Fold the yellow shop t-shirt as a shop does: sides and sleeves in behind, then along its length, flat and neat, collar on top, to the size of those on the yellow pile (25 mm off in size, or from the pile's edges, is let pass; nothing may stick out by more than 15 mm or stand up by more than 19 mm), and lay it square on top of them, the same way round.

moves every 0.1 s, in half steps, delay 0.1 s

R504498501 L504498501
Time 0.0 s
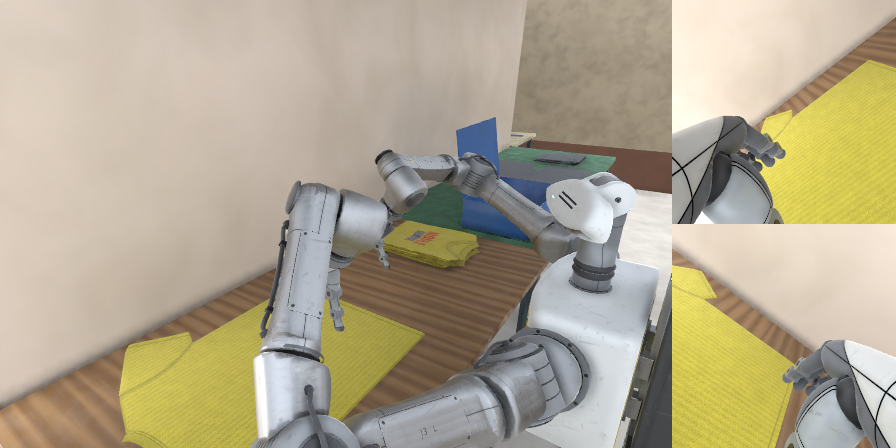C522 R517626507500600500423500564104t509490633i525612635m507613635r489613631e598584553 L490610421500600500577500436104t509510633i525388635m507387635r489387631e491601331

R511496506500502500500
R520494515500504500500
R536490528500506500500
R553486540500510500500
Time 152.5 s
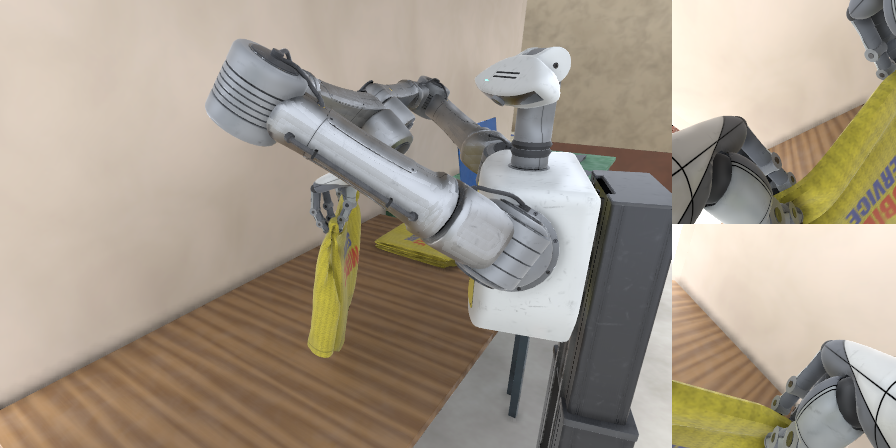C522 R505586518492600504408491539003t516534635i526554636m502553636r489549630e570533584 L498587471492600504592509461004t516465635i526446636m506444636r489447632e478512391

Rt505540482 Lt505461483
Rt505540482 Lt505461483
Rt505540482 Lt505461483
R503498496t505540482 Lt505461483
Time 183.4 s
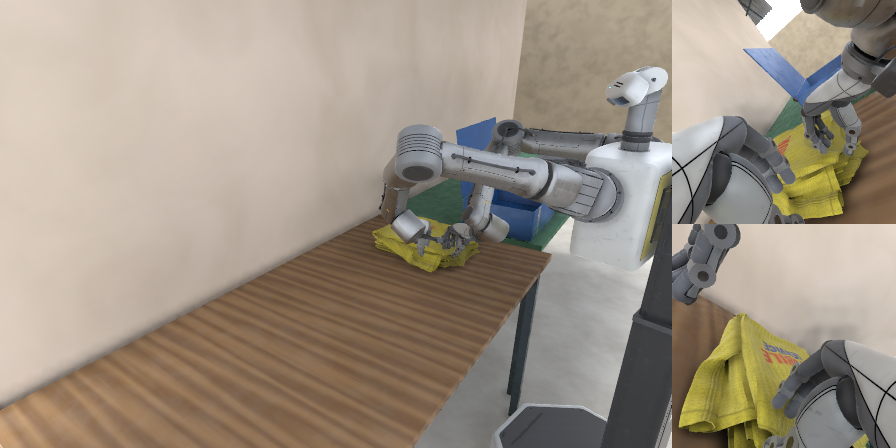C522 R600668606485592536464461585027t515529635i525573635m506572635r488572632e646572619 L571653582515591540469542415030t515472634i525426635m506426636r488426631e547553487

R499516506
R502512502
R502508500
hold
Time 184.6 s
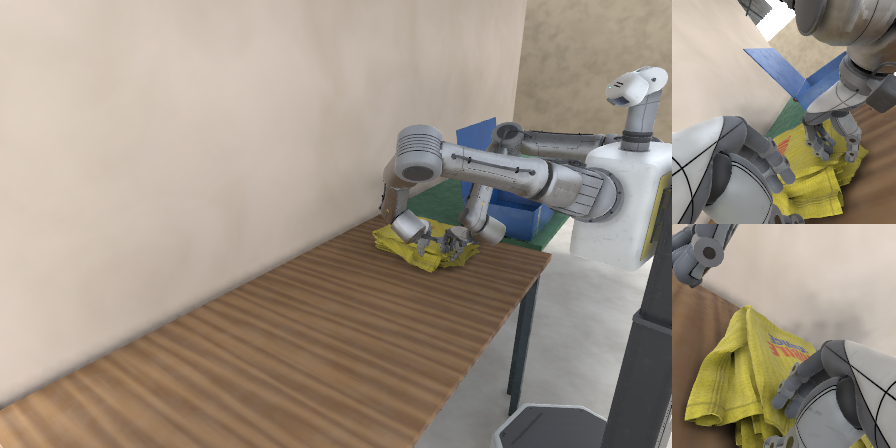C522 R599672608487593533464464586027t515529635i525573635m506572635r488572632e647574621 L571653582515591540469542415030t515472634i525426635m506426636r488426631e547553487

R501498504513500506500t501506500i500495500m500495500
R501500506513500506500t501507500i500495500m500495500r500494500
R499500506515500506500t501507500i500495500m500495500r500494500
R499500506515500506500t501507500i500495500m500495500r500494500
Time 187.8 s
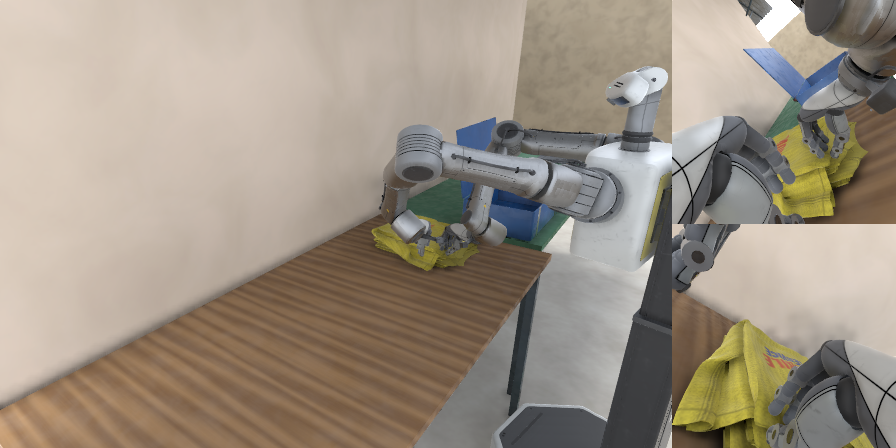C522 R598669611482590539462457582015t516536634i526568636m506567636r488570632e646572619 L571653582515591540469542415030t515472634i525426635m506426636r488426631e547553487

R506492499485494492500m500504499
R508492499485494494500
R510494498485494494500
R511494496485494492500
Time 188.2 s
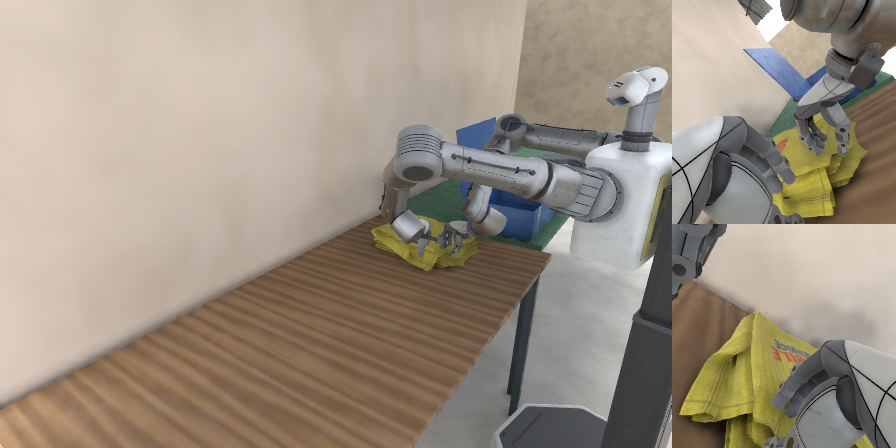C522 R599668610486595529457468584028t515528635i525573636m506573635r488574631e650568625 L571653582515591540469542415030t515472634i525426635m506426636r488426631e547553487

R513494496485494492500
R515496496485496494500
R512498498489496494500
R506498499494498497500
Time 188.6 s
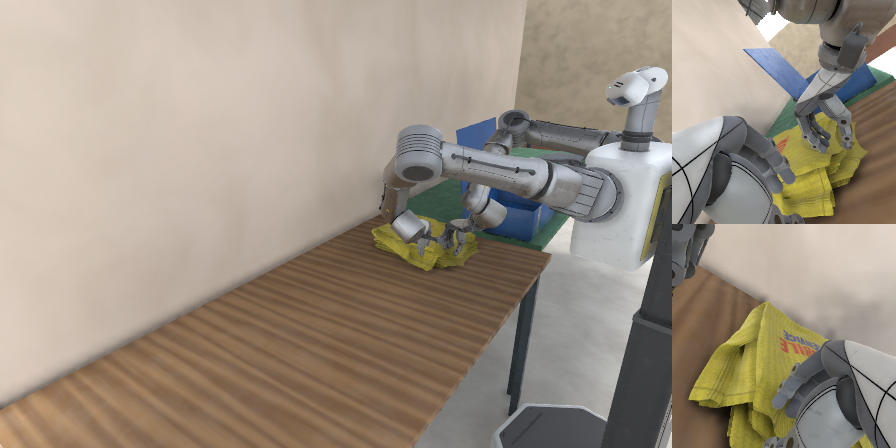C522 R602668609491598517452481586029t515528635i525573636m506573635r488574631e655565630 L571653582515591540469542415030t515472634i525426635m506426636r488426631e547553487

hold
hold
R504498499
R511496496502498502500
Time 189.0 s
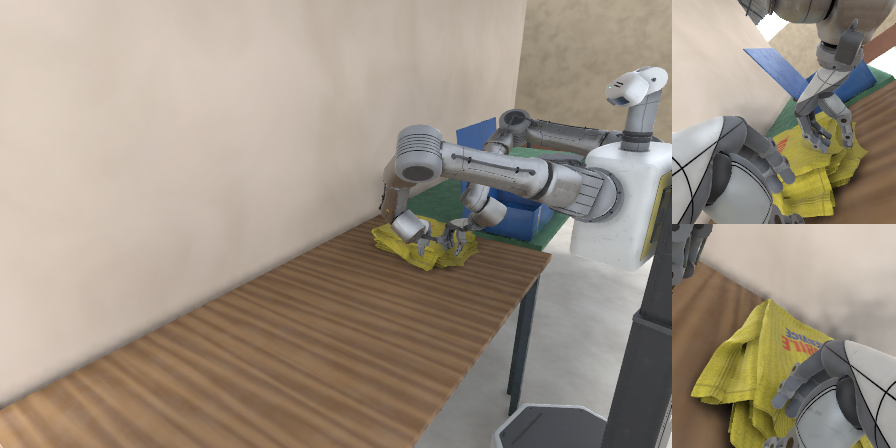C522 R602668609492598515451483585029t515528635i525573636m506573635r488574631e656565631 L571653582515591540469542415030t515472634i525426635m506426636r488426631e547553487

R520492491506496503500 L504498501
R531490482507494505500 L509498509498500502500
R540488474511492508500 L515498518496500501500
R545488470513492508500 L521498534493500503500
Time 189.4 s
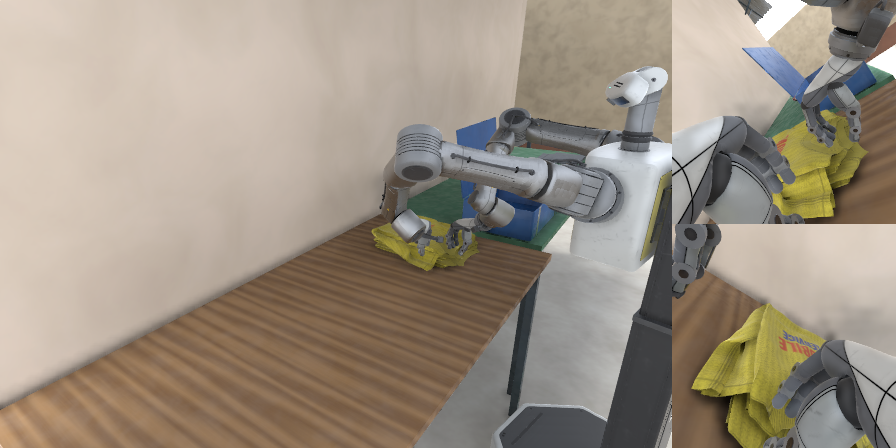C522 R606666606488597519449478583029t515528635i525573636m506573635r488574631e655564630 L571653583514591539468541415030t515472634i525426635m506426636r488426631e547553487

R547488471513492508500 L528500545491500503500
R547490471511490506500 L531502551489500504500
R547494471509490505500 L531504551489500504500
R547496471507490505500e486514484 L531506551489500504500
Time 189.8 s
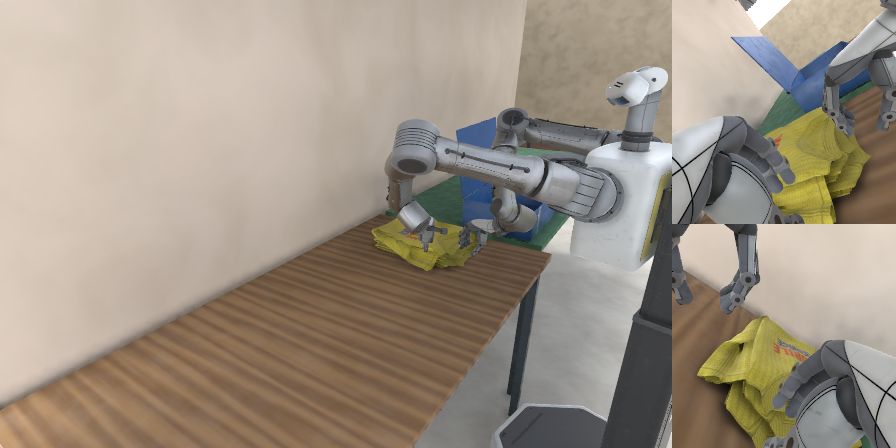C522 R616664600481595526444468577029t515528635i525573636m506573635r488574631e651563625 L577654592512594532468534412030t515472634i525426635m506426636r488426631e547552498

R543496472506492503500 L531508549489500506500
R534496477504494503500 L529508549489500506500
R523496483504496503500 L527510547489500504500
R513500492 L528518545489500504500
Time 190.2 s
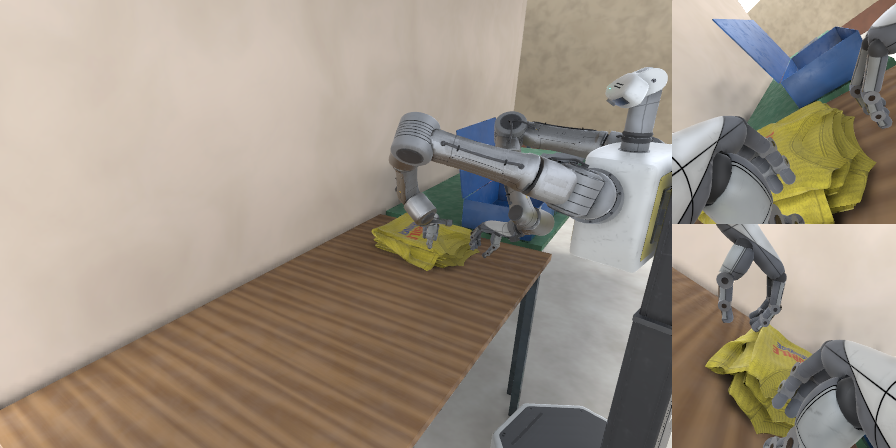C522 R623663595476593528441463572029t515528635i525573636m506573635r488574631e648566621 L582657603509597524466525409030t515472634i525426635m506426636r488426631e550550514

L526524542489500506500
L524530540489500506500
L523530536489500504500
L518524529491498503500
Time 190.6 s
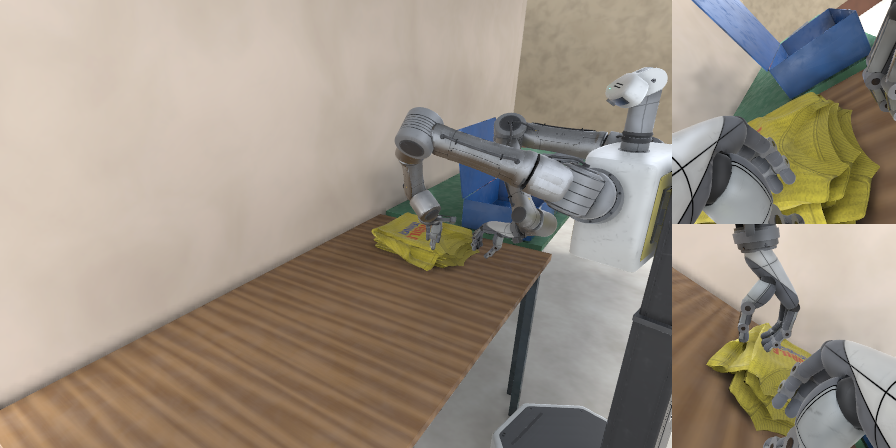C522 R624663594476593529441463572029t515528635i525573636m506573635r488574631e648566620 L587662611506599516465517408030t515472634i525426635m506426636r488426631e555549530

L513516518495498503500
L507508507498500502500
hold
hold
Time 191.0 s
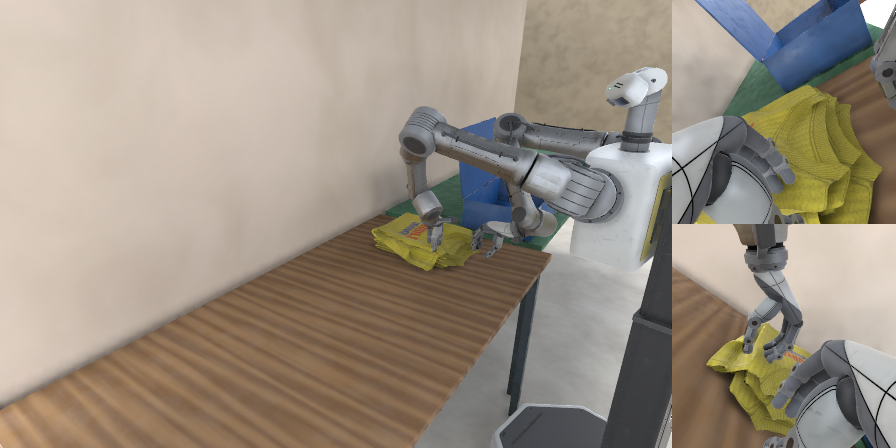C522 R624663594476593529441463572029t515528635i525573636m506573635r488574631e647566620 L589666615505599511466512407030t515472634i525426635m506426636r488426631e559550539

hold
hold
L502506500
L502514500
L500518500
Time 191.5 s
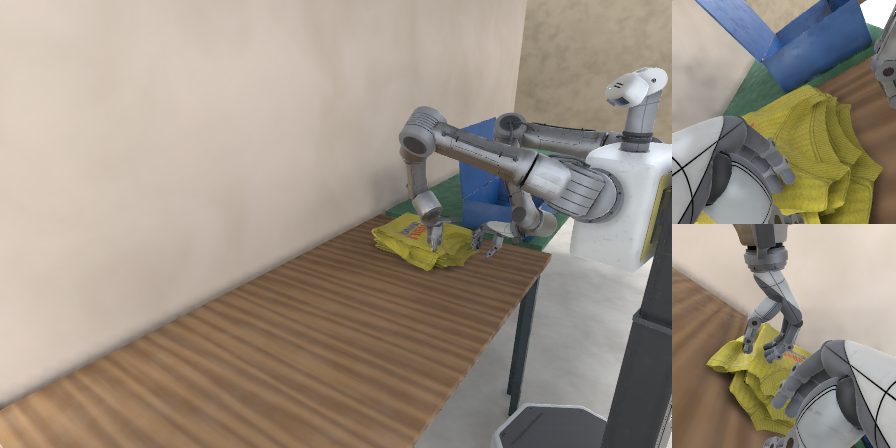C522 R624663594476593529441463572029t515528635i525573636m506573635r488574631e648566620 L589667615504599511466512407030t515472634i525426635m506426636r488426631e559551539

L500516500
L500516500
L500516500
hold
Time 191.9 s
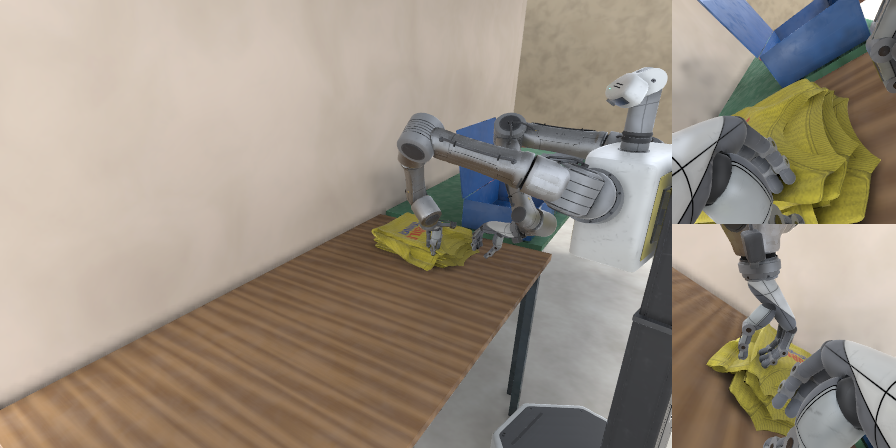C522 R624663594476593529441463572029t515528635i525573636m506573635r488574631e648566620 L588671615505599511466512407030t515472634i525426635m506426636r488426631e558555540

hold
Li500500501
hold
L502502500t500499500m500502500r500501500
L504502503t501496500i500504500m500505500r500504500
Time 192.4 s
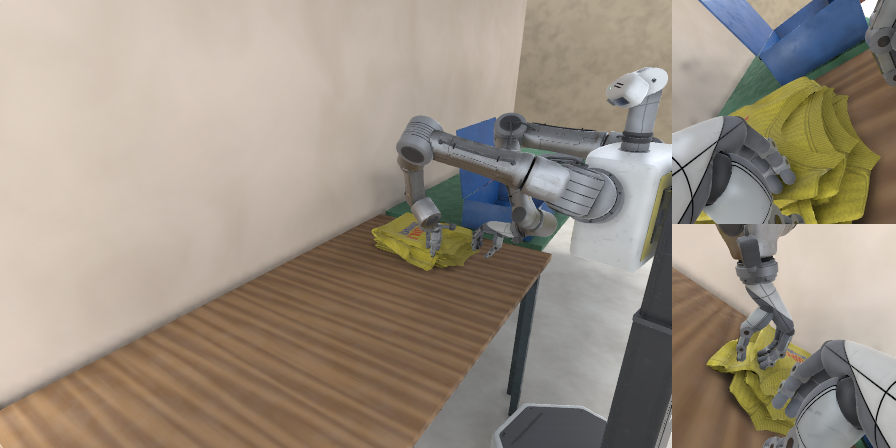C522 R624663594476593529441463572029t515528635i525573636m506573635r488574631e648566620 L588672615505599512466513407029t515472634i525427636m506427635r488426631e557556540

L505500505i500506500m500505500
L505500507t501496500i500506500m500505500r500504500
L505500507t500497501i500506500m500505500r500504500
L505500505t500497500i500507499m500505500r500504500
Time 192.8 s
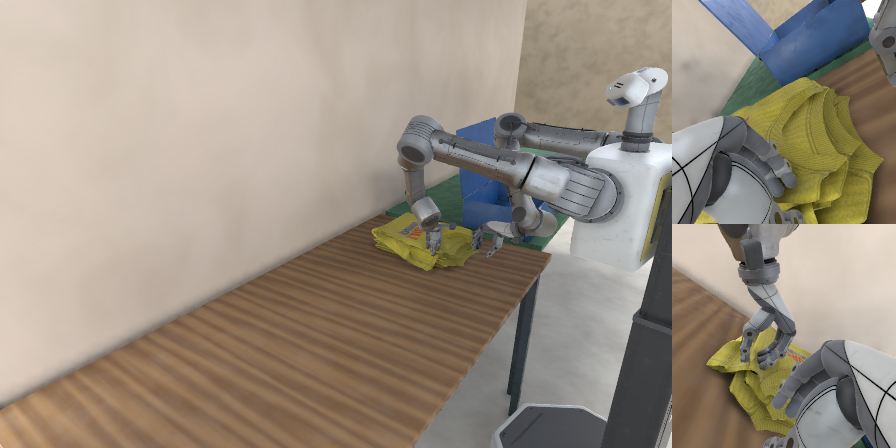C522 R624663594476593529441463572029t515528635i525573636m506573635r488574631e648566620 L588672616505599512466513407022t515469634i525431636m506431635r489429631e558556541

L505500505t501496500i500507499m500505500r500504500
L505500507t501495500i500506500m500505500r500504500
L505500507i500505500m500505500r500504500
L505500505t501496500i500506500m500505500r500504500
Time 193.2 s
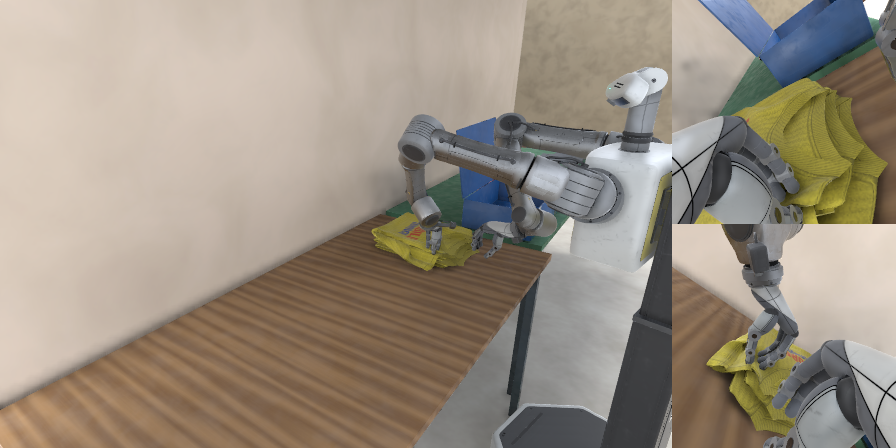C522 R624663594476593529441463572029t515528635i525573636m506573635r488574631e648566620 L589672618505599512466513407010t516464634i525439636m507438635r489435631e559556542

L505500505t501495500i500506500m500505500r500504500
Lt501494500i500506499m500505500r500504500
Lt501493500i500506499m500505500r500504500
Lt501492499m500505500r500504500
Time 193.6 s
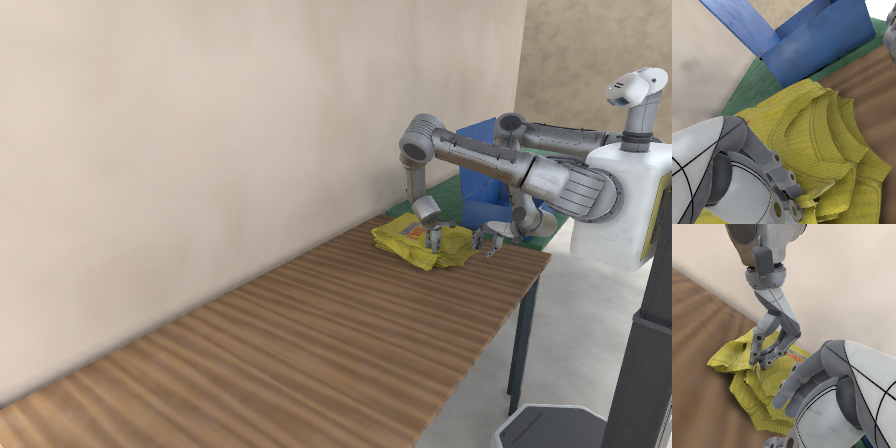C522 R624663594476593529441463572029t515528635i525573636m506573635r488574631e647566620 L589671619505599512466513407001t516462635i525445636m507443635r489440631e559555544

Lt501490497i498505499m500503499r500505500
L504502499t503474491i496512495m499508496r500506500
Lt505462483i494519491m499511494
Lt506459480i494522489m499513493
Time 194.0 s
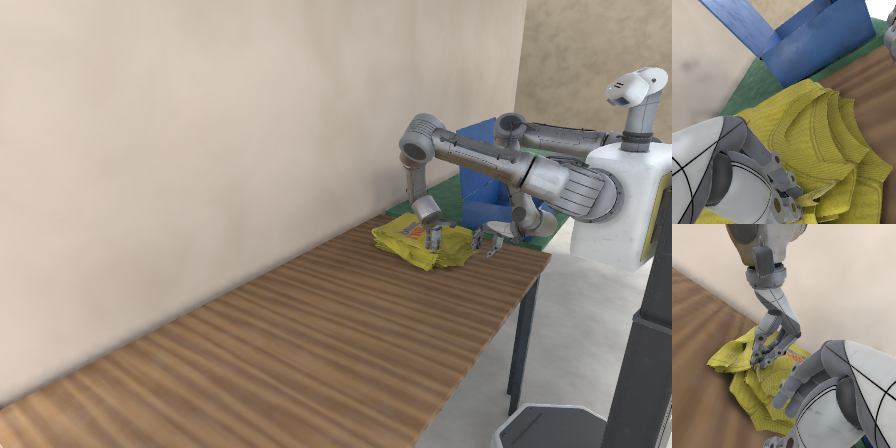C522 R624663594476593529441463572029t515528635i525573636m506573635r488574631e647566620 L589671619504599512466513407000t517461636i526446636m507445636r489445631e560555544

Lt505460480
Lt505460480
Lt505460480m496511494
Lt505460480
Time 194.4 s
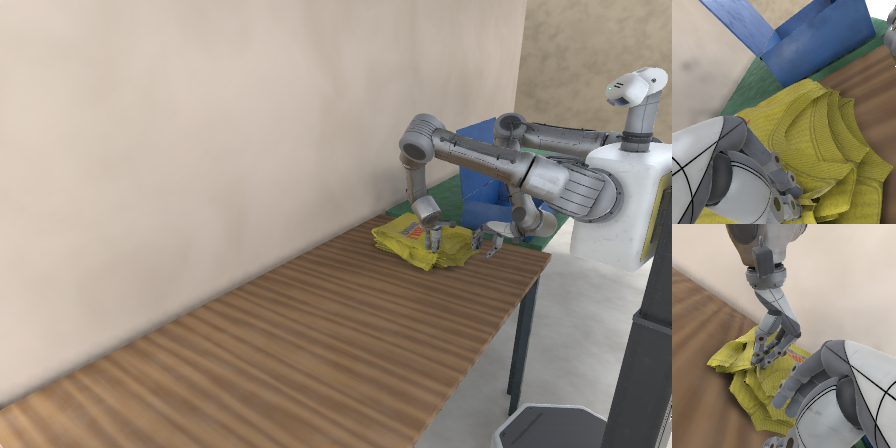C522 R624663594476593529441463572029t515528635i525573636m506573635r488574631e647566620 L589671619504599512466513407000t517459635i525445636m509446636r489448631e560555544

L504498499t505460480
L504494501t505460480m500511494
L504490501t505461480
L506484503t505461480
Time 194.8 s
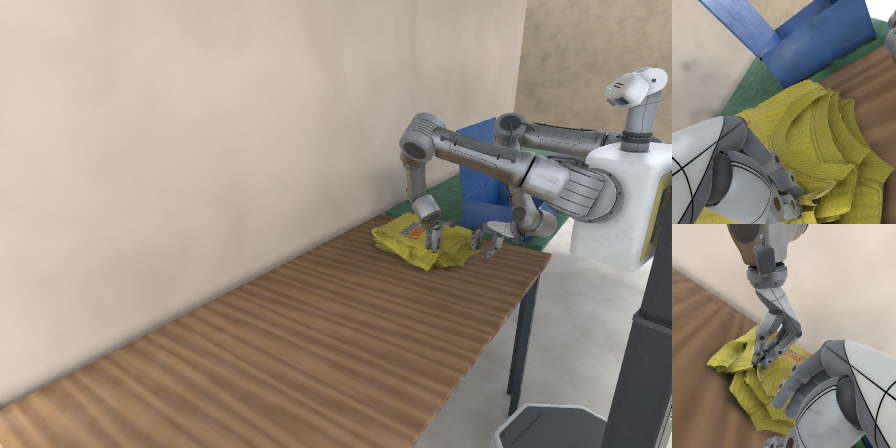C522 R624663594476593529441463572029t515528635i525573636m506573635r488574631e648566620 L589671620505599512466512407000t517459635i525445636m506447635r489448631e560555544

L506478503t505461480
L504478503t505461481
L504480503t505461481
L504486501t505461481
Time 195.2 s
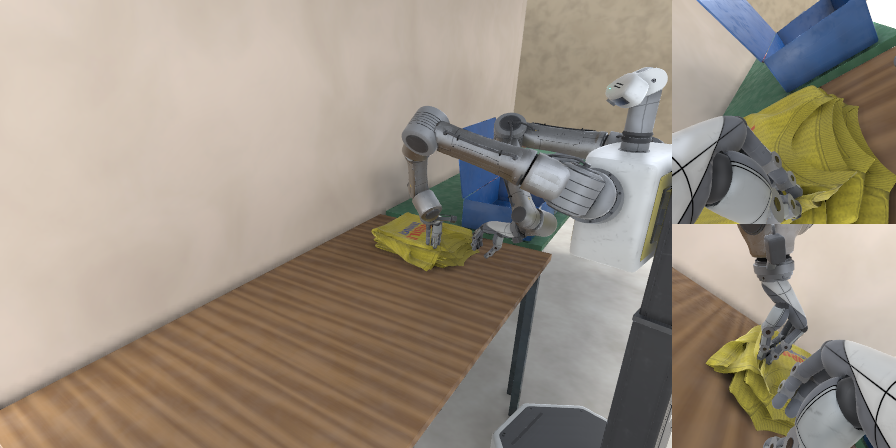C522 R624663594476593529441463572029t515528635i525573636m506573635r488574631e648566620 L590667620505599512466512407000t517459635i525445636m506447635r489448631e562550544

L502492500t505461481
Lt505461481
Lt505461481
Lt505461481
Lt505461481
L504494501t505461481
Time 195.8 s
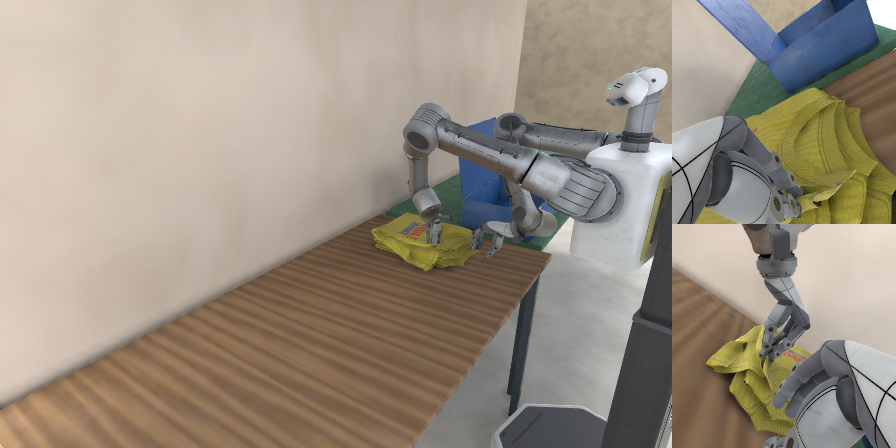C522 R624663594476593529441463572029t515528635i525573636m506573635r488574631e647566620 L590665620505599511466512407000t517459635i525445636m506447635r489448631e563549545

L504488501t505461481
L501480504t505461481
L501472506t505461481
L503468509t505461481
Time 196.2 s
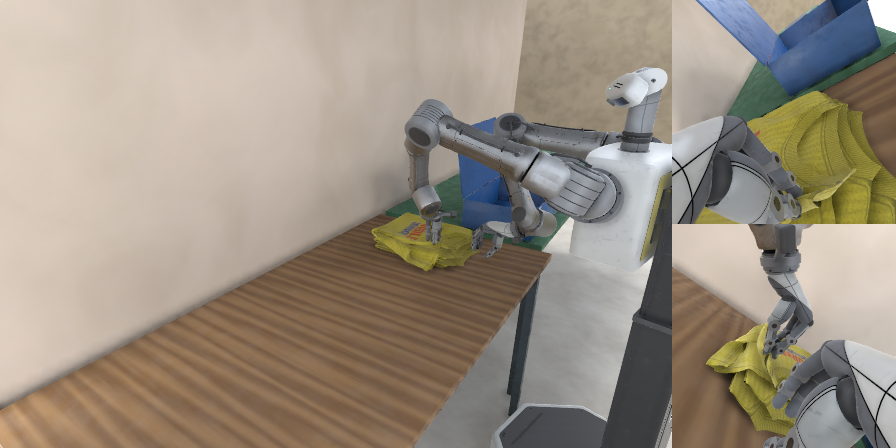C522 R624663594476593529441463572029t515528635i525573636m506573635r488574631e647566620 L589663621505599512466513407000t517458635i525445636m506447635r489448631e564546545

L504466511t505461481
L502466512t505461480
L502466514t505461480
L504468515t505461481
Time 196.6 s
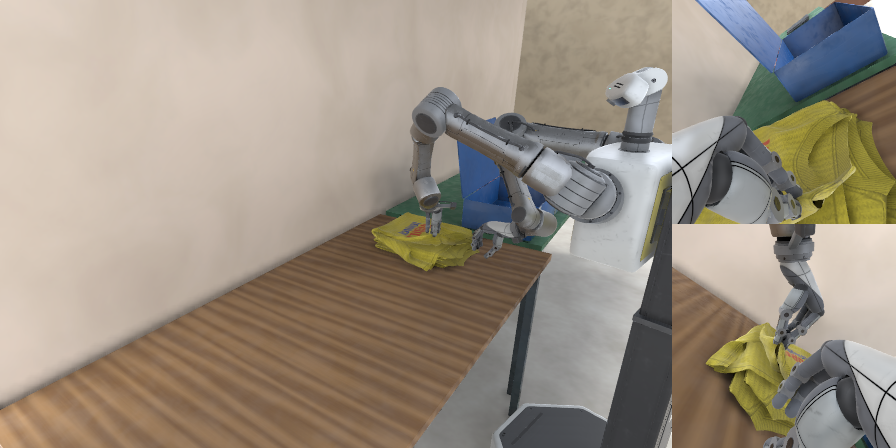C522 R624663594476593529441463572029t515528635i525573636m506573635r488574631e647566620 L589656624505599512466512407000t517458635i525445636m506447635r489448631e569539547

L506468517t505461481
L503470519t505461481
L505470521500498502500t505461480
L505472523500496502500t505461480
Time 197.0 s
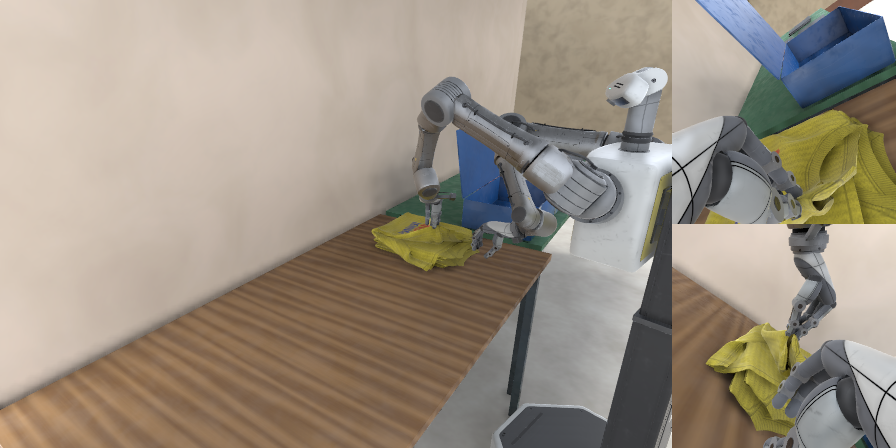C522 R624663594476593529441463572029t515528635i525573636m506573635r488574631e647566620 L590649628505599511466512407000t517458635i525445636m506447635r489448631e575533551

L505474523500494500500t505461481
L504476525500492500500t505461481
L504478527500492500500t505461481e522492517
L504478529t505461481e518496515
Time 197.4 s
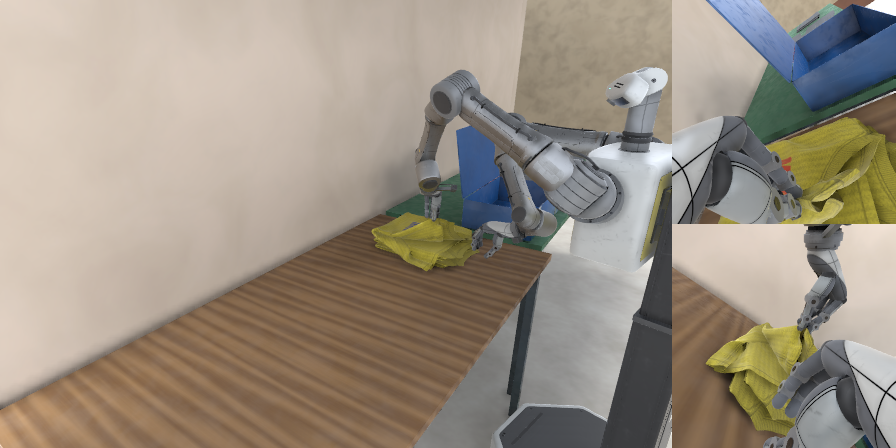C522 R624663594476593529441463572029t515528635i525573636m506573635r488574631e647566620 L590644633504599511470512405000t517458635i525445636m506447635r489448631e582528554

L504480529502498502500t505461481e523498520
L504482529502498502500t505461481e529498525
L504484527t505461481e529500525
L507488523t505461481e523504522
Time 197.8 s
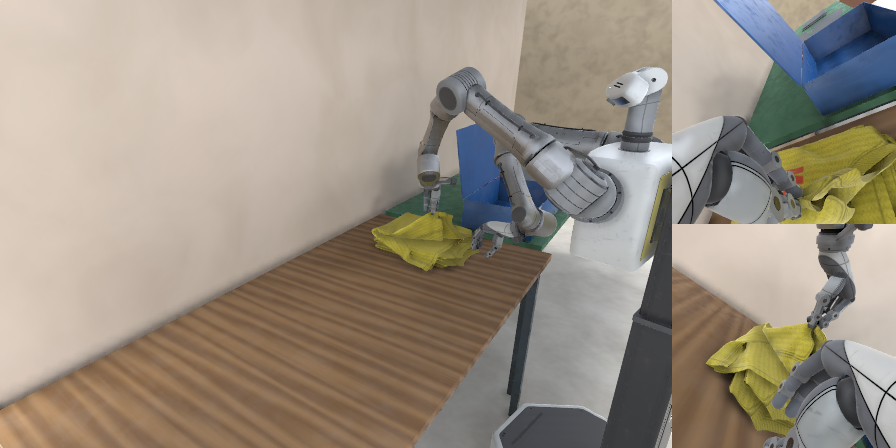C522 R624663594476593529441463572029t515528635i525573636m506573635r488574631e647566620 L590640640503599512472512405000t517458635i525445636m506447635r489448631e587526557

L504492517t505461481e518504517
L501494508t505461481e508506511
R502498498 Lt505461481e503506507
L504498499t505461481
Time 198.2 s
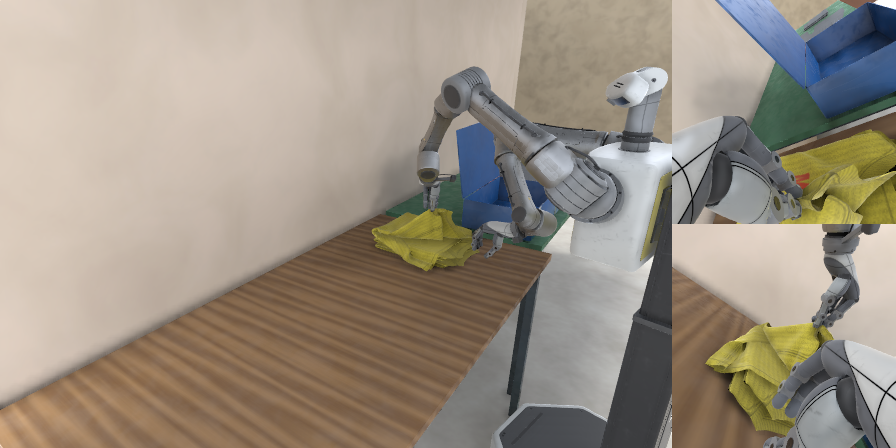C522 R624663594476593529441463572029t515528635i525573636m506573635r488574631e647566620 L590639643503599512472512405000t517458635i525445636m506447635r489448631e590526560

Lt505461481
Lt505461481
Lt505461481
R500498498 Lt505461481
R496498497500504502500 Lt505461481
R491500495497508504500 Lt505461481
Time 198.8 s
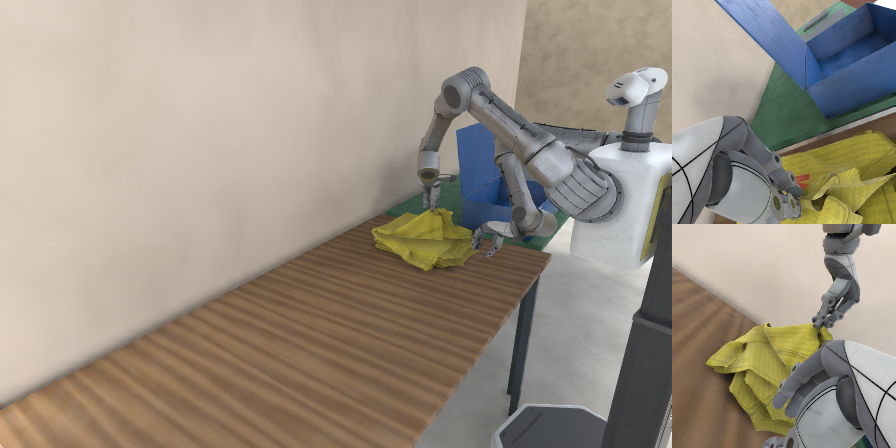C522 R624663594476593529441463572029t515528635i525573636m506573635r488574631e647566620 L591639643503599512472512405000t517458635i525445636m506447635r489448631e591526560

R481500493495514505500 Lt505461481
R473500494495520505500 Lt505461481
R468500495495522507500 Lt505461481
R466500495495522507500 Lt505461480
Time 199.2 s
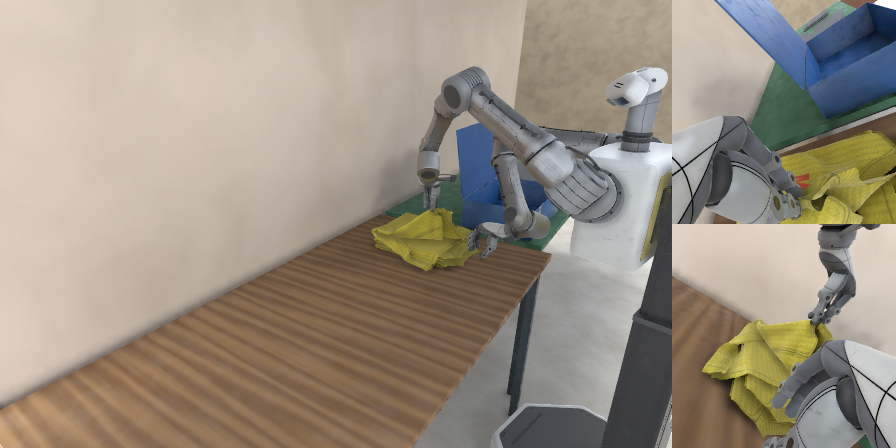C522 R619664593476593529452463579029t515528635i525573636m506573635r488574631e647569620 L591639643503599512472512405000t517458635i525445636m506447635r489448631e591526560

R466500497495522507500 Lt505461480
R464500501495522509500 Lt505461481
R463500503495522509500 Lt505461481
R461502504495522507500e492506487 Lt505461481
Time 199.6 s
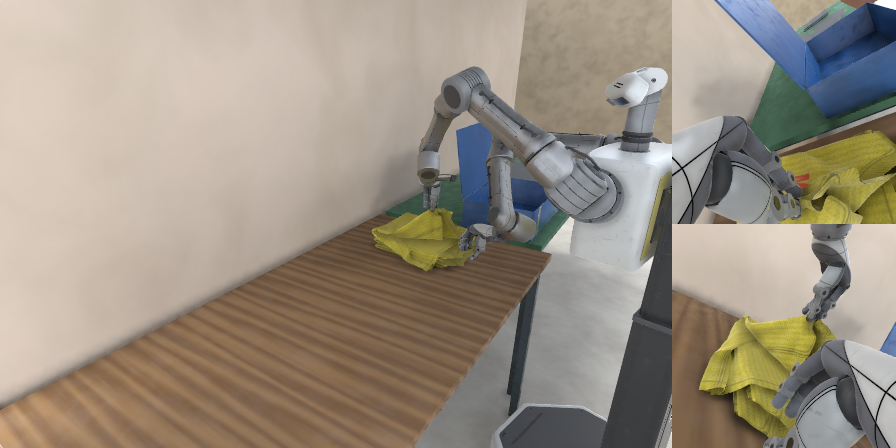C522 R611664593476593529468464588029t515528635i525573636m506573635r488574631e646573619 L591639643503599512472512405000t517458635i525445636m506447635r489448631e591526560

R461502504495522507500e489498480 Lt505461481
R459502504495522507500e492506487 Lt505461480
R459502506495522507500e495518493 Lt505461480
R458504510495524507500e495524493 L502498500t505461481
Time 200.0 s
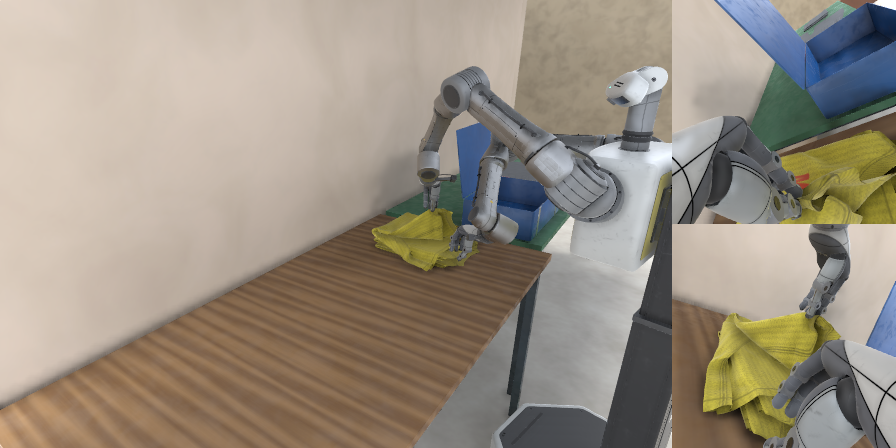C522 R602665594477593530486466593029t515528635i525573636m506573635r488574631e644574615 L591639643503599512472512405000t517458635i525445636m506447635r489448631e590526560

R458506510493522507500 Lt505461481
R456508512493522505500 Lt505461481
R451516515491522503500 Lt505461481
R449524517492522501500e499554494 Lt505461480
